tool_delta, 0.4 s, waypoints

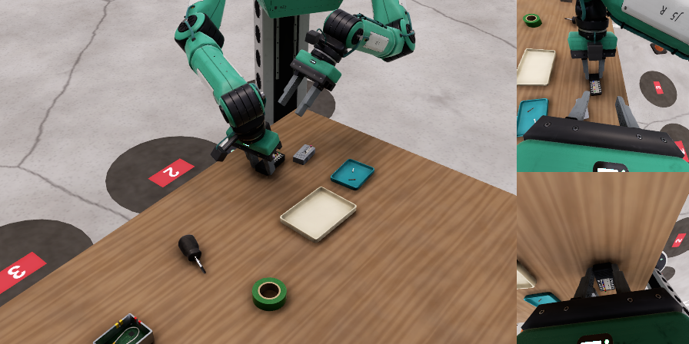R -3 810 1074, 19 94 28, -81 -1 58, 34. L 68 708 1168, -57 70 -43, -61 0 79, 50. Camera 1651, -1 61 79, 100 2 0

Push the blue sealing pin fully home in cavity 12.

R504497499499501497490 L500500501499500501500
